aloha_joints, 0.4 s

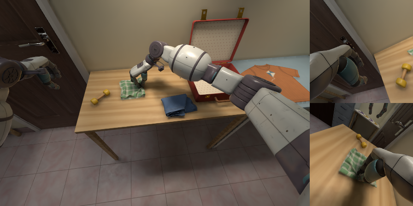R joints 88 26 -68 77 91 -64 -49, 774 29 22, 0 3 -100, 1 100 3, 0, tips 21 44 155, 30 62 155, 6 62 155. L joints 41 47 -1 124 30 -84 34, 685 404 186, 20 4 -98, -96 -18 -21, 41, tips 22 -27 153, 29 -88 155, 6 -88 155. Torso joints 435. Base. Head -6 54. Camera 208 -8 600, 59 -6 -81, -10 -99 0
[0.720, 0.828, -0.024, 2.167, 0.520, -1.462, 0.586, 0.34, 0.022, -0.027, 0.153, 0.029, -0.088, 0.155, 0.006, -0.088, 0.155, 1.534, 0.449, -1.193, 1.347, 1.592, -1.119, -0.863, 0.00, 0.021, 0.044, 0.155, 0.030, 0.062, 0.155, 0.006, 0.062, 0.155, 0.435, 0.000, 0.000, 0.000, -0.104, 0.942]

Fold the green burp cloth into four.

[0.722, 0.827, -0.026, 2.164, 0.520, -1.461, 0.585, 0.34, 0.022, -0.027, 0.153, 0.030, -0.089, 0.155, 0.006, -0.088, 0.155, 1.524, 0.446, -1.190, 1.339, 1.599, -1.113, -0.885, 0.00, 0.026, 0.085, 0.136, 0.028, 0.038, 0.143, 0.007, 0.048, 0.148, 0.435, 0.000, 0.000, 0.000, -0.105, 0.942]
